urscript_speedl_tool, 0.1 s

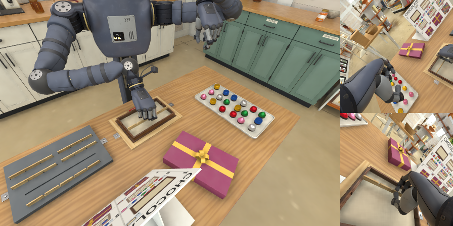R -63 507 449, 4 99 -13, 57 -13 -81, 0, tips 18 38 107, 20 52 108, 6 44 67, -10 42 59, -22 41 54. L 128 251 588, 0 100 0, -33 0 94, 22, tips 16 -21 106, 17 -73 108, 6 -44 74, -10 -40 66, -22 -39 60. Base. Camera 515, 3 72 69, 100 -4 0

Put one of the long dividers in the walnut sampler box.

speedl(in_tool([0.004, -0.008, 0.008, 0.00, 0.00, 0.00]), a=5) # right
rq_move(255) # right
set_thumb([0.000, 0.000, 0.000]) # right
set_index([0.000, 0.000, 0.000]) # right
set_middle([0.000, 0.000, 0.000]) # right
set_ring([0.000, 0.000, 0.000]) # right
set_little([0.000, 0.000, 0.000]) # right
speedl(in_tool([0.000, 0.000, 0.000, 0.00, 0.00, 0.00]), a=5) # left
rq_move(195) # left
set_thumb([0.000, 0.000, 0.000]) # left
set_index([0.000, 0.000, 0.000]) # left
set_middle([0.000, 0.000, 0.000]) # left
set_ring([0.000, 0.000, 0.000]) # left
set_little([0.000, 0.000, 0.000]) # left
set_base([0.000, 0.000, 0.00])
